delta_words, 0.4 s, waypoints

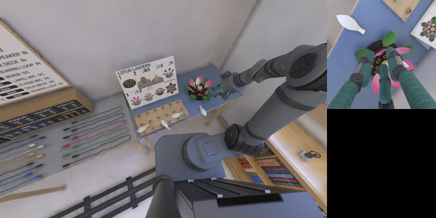R 307 580 438, -30 90 31, -94 -23 -24, 27. Base. Head -4 61. Camera 759, 0 87 48, 100 0 0

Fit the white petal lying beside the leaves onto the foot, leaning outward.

R right 15 down 46 near 27 tipaway 1 cw 23 tipleft 22 close 3 B500500500 E499500
